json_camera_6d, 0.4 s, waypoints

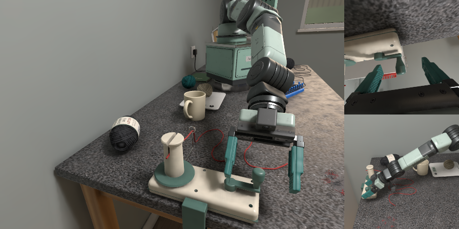R 152 109 335, -29 86 -43, 91 12 -39, 94. Camera 1069, -5 -91 -41
{"arm": {"position": [0.152, 0.109, 0.335], "rotation": [0.281, 0.505, 0.816, 0.915, 0.117, -0.387], "gripper": 0.094}}

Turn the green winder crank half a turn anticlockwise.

{"arm": {"position": [0.151, 0.109, 0.335], "rotation": [0.282, 0.506, 0.815, 0.914, 0.116, -0.388], "gripper": 0.054}}
